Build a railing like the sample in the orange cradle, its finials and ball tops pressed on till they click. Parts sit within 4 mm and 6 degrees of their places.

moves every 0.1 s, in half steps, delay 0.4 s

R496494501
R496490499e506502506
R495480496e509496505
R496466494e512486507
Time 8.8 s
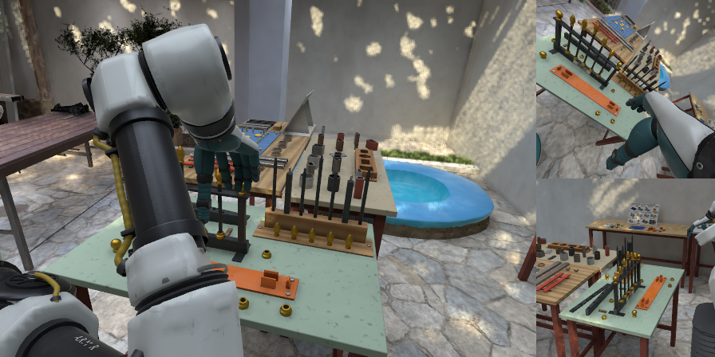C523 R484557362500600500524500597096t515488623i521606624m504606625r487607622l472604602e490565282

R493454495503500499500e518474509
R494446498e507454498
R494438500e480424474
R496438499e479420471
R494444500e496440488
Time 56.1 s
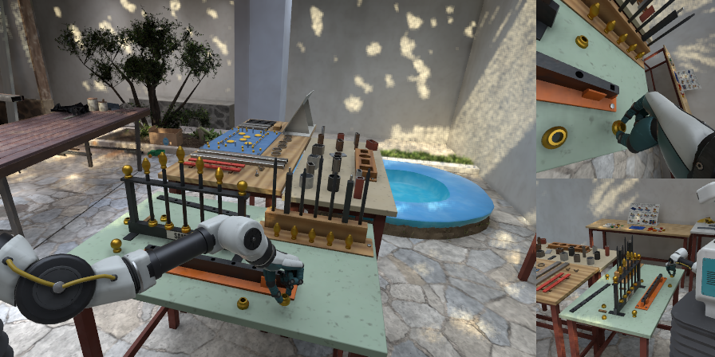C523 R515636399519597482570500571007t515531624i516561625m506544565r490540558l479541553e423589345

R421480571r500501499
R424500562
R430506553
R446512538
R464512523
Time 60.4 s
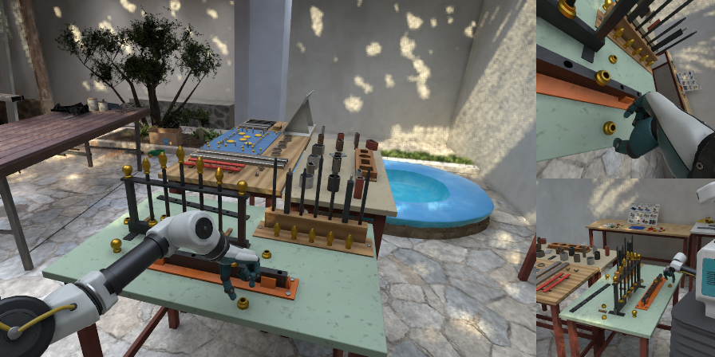C523 R490637402519597482570500571028t515517624i515576625m506544574r490540566l479539559e413598332

hold
R498506499t500505500i500495500
R498516499
R498526499i500495500
R497526501t500504500i500495500
R497522501500498500500t500504500i500495500
R497516501i500495500
Rt500504500i500495500
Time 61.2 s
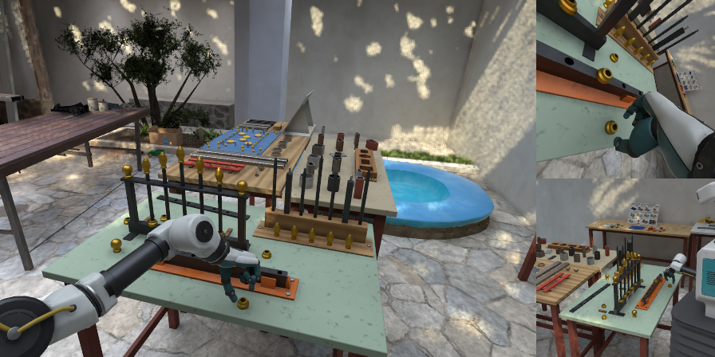C523 R491639402519597482570500571023t515520624i515573625m506544574r490540566l479539559e412598333

Rt500504500i500495500
Rt500504500i500495500
Rt500504500i500501500
Rt500505500
Rt500502499i500496499
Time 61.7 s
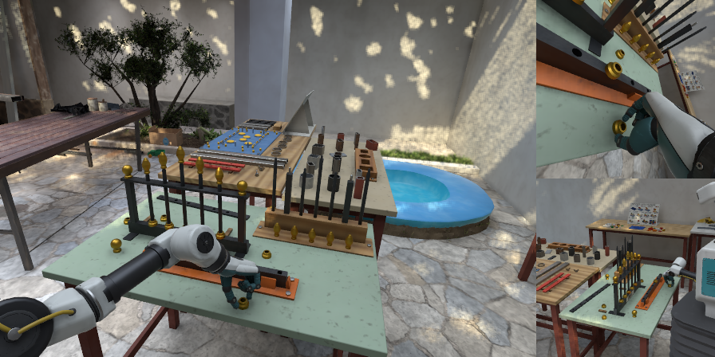C523 R491645402519597482570500572015t515525624i515566626m506544574r490540566l479539559e410600334

R498498499t500505498i501490498m500500498r500500499l500500499
Rt501509497i502486496m500500497r500500497l500500497
Rt501511497i502488497m500500497
Rt501512497m500500497r500500497
Ri501491498m500500497r500500497l501501498
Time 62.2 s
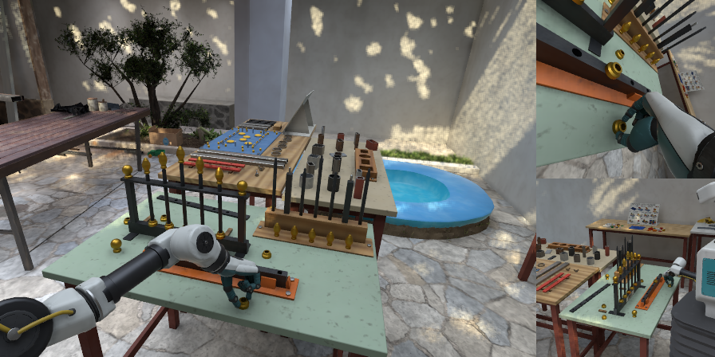C523 R491645402519597482570500572010t515530625i515565626m506544574r490540566l479539559e410600334

Rt501510498i501493498m500500497l501501498
R498500499i501492498m500500497r500500497l501501498
Rm500500497r500500497l500500498
Rt501511497i501491497m500500497l500500498
Rt502511497m500500497r500501498l500500498
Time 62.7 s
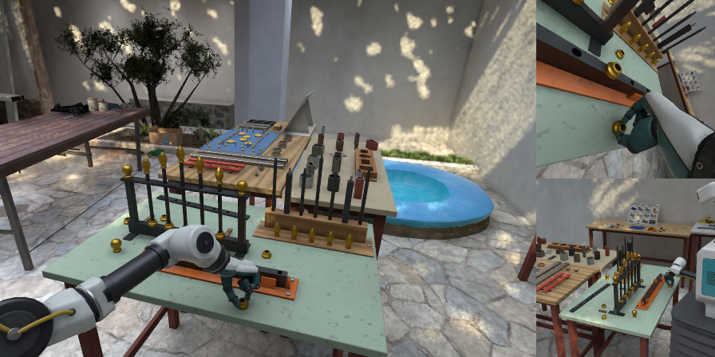C523 R491645402519597482570500572008t515530624i516561625m507544570r490540562l479540556e410600334

Rm500500497r500501498l500501498
R498488499
R498468499
R494450504m500501499r499501499l500501499
R490442511500498500500
